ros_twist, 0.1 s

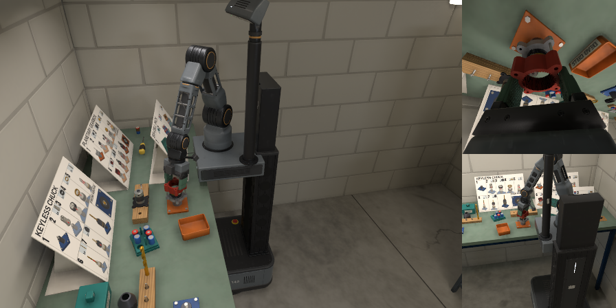R 283 271 123, 14 15 -98, -72 69 0, 66. Base. Camera 253 1312 915, -16 -83 -54, -98 19 1

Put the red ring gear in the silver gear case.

twist: {linear: {x: -0.001, y: 0.000, z: -0.020}, angular: {x: 0.00, y: 0.00, z: 0.00}}
gripper: {position: 0.056}
cmd_vel: {linear: {x: 0.000, y: 0.000}, angular: {z: 0.00}}
